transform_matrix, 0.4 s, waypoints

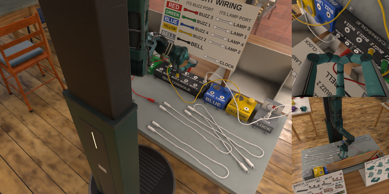R 414 -65 139, 59 -38 -71, 15 92 -36, 0, tips 0 -9 137, 5 3 134, -8 5 138. Base. Camera -417 -411 781, 57 43 -70, 60 -80 1
matrix: -0.792 0.151 0.591 0.414 -0.105 0.920 -0.377 -0.065 -0.601 -0.361 -0.713 0.139; gripper: 0.000; thumb: 0.000 -0.009 0.137; index: 0.005 0.003 0.134; middle: -0.008 0.005 0.138
base: 0.000 0.000 0.000

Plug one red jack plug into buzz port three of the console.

matrix: -0.774 0.191 0.604 0.414 -0.081 0.916 -0.393 -0.066 -0.628 -0.353 -0.694 0.122; thumb: 0.000 0.006 0.126; index: -0.007 -0.004 0.123; middle: 0.011 -0.006 0.120
